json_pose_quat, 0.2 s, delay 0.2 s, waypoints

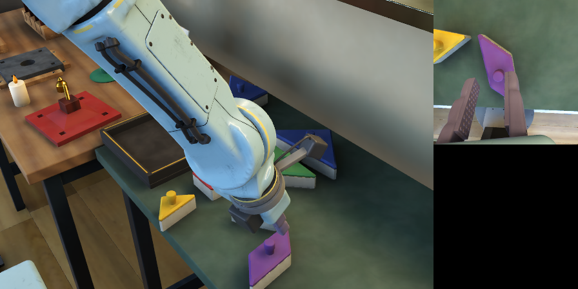R 469 -77 96, 40 8 -91, 19 -98 -1, 31. Camera 135 -497 600, 42 71 -56, 83 -55 -8
{"arm": {"position": [0.469, -0.077, 0.096], "rotation": [0.022, -0.974, -0.091, -0.207], "gripper": 0.031}}

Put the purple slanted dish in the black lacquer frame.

{"arm": {"position": [0.468, -0.076, 0.085], "rotation": [0.022, -0.974, -0.092, -0.207]}}
